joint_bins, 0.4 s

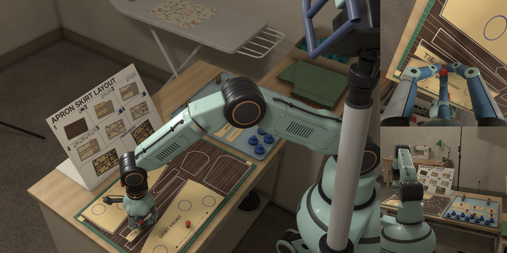R joints -43 49 74 -8 51 130, 420 419 60, -1 -2 -100, 14 -99 2, 8, tips 0 -13 145, 10 6 146, -10 6 146. Torso joints 260. Base. Camera -141 919 1126, 45 -60 -67, -80 -60 0

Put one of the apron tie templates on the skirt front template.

128 134 125 128 125 129 0 128 128 128 128 128 128 128 128 128 128 128 128 128
